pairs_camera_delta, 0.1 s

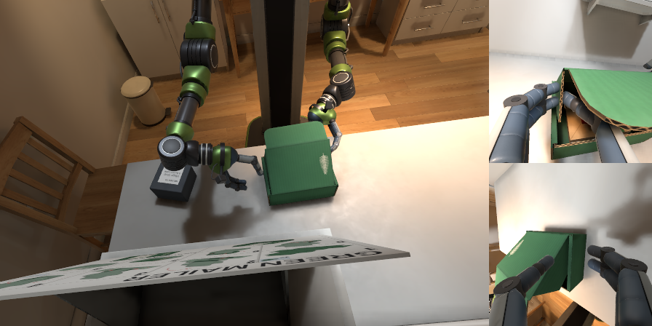R 18 45 767, 70 49 52, -71 55 43, 50, tips 0 -34 145, 12 33 147, -12 34 147. L 246 -46 810, -7 96 -28, -99 -4 10, 0, tips 0 -7 140, 12 -23 147, -12 -24 146. Base. Camera 806, -12 -54 -83

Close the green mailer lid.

R: position x=+42 y=-5 z=-5 rotation rx=+5.0 ry=-0.2 rz=-0.5 grip=-1 thumb thumb_x=+0 thumb_y=+0 thumb_z=+0 index index_x=+0 index_y=+1 index_z=+0 middle middle_x=+0 middle_y=+0 middle_z=+0 | L: position x=+0 y=+0 z=+0 rotation rx=+0.1 ry=-0.1 rz=+0.3 thumb thumb_x=+0 thumb_y=-7 thumb_z=-4 index index_x=+0 index_y=+8 index_z=-2 middle middle_x=+0 middle_y=+6 middle_z=-2 | base forward=+0 left=+0 turn_left=+0.0
